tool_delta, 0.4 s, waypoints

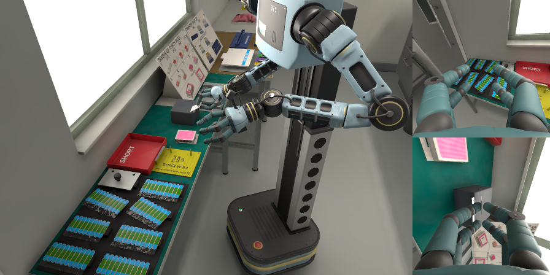R -50 758 1274, -83 52 21, -51 -85 10, 0, tips 19 -6 131, 19 11 131, -19 9 131, -19 -7 131. L -23 564 780, -93 30 -20, -15 17 97, 40, tips 19 28 131, 19 -28 131, -19 -28 131, -19 28 131. Base. Camera 1675, -2 60 80, 100 3 0

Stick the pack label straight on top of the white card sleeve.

R591502531513504491522t500482499i500506500m500506500r500491500 L500500501500500500500t500501500i500500500m500500500r500500500 B500500500
